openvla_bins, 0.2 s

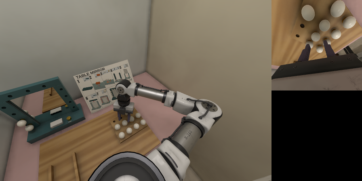R -71 176 617, -5 87 50, 98 13 -12, 46. Base. Head -12 44. Camera 665, 0 -71 -70

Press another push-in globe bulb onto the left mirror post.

128 128 128 128 128 128 106 128 128 128 128 128
